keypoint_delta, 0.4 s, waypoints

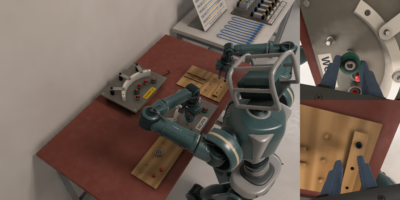R 413 1172 1259, -1 100 0, 99 1 -15, 27. L 176 1177 946, 0 100 0, -58 0 82, 33. Base. Camera 1239, -2 74 68, 100 3 0

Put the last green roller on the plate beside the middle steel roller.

R523513513503502486503500514 L500500500519499473481499527 B500500500
